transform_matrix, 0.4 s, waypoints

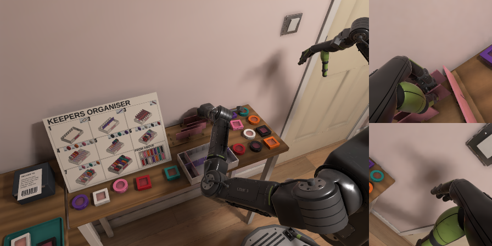R 450 -333 1077, 0 0 -100, 100 0 0, 96, tips 15 -12 123, 21 106 124, 4 106 125, -13 107 122, -28 104 102. L 651 57 822, 27 -6 -96, -94 18 -28, 0, tips 15 -40 124, 23 -54 125, 6 -54 125, -10 -40 60, -21 -39 55. Base. Camera -24 613 1621, 61 -39 -69, -54 -84 -1
right matrix: 0.000 1.000 -0.002 0.450 1.000 0.000 0.002 -0.333 0.002 -0.002 -1.000 1.077; gripper: 0.096; thumb: 0.015 -0.012 0.123; index: 0.021 0.106 0.124; middle: 0.004 0.106 0.125; ring: -0.013 0.107 0.122; little: -0.028 0.104 0.102
left matrix: -0.193 -0.943 0.270 0.651 -0.981 0.184 -0.057 0.057 0.004 -0.276 -0.961 0.822; gripper: 0.000; thumb: 0.015 -0.040 0.124; index: 0.023 -0.054 0.125; middle: 0.006 -0.054 0.125; ring: -0.010 -0.040 0.060; little: -0.021 -0.039 0.055
base: 0.000 0.000 0.000

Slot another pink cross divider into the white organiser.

right matrix: 0.000 1.000 -0.001 0.450 1.000 0.000 0.000 -0.333 0.000 -0.001 -1.000 1.077
left matrix: -0.193 -0.943 0.270 0.648 -0.981 0.184 -0.057 0.058 0.004 -0.276 -0.961 0.847; thumb: 0.016 -0.052 0.120; index: 0.022 -0.049 0.123; middle: 0.005 -0.049 0.123; ring: -0.010 -0.041 0.057; little: -0.021 -0.039 0.053
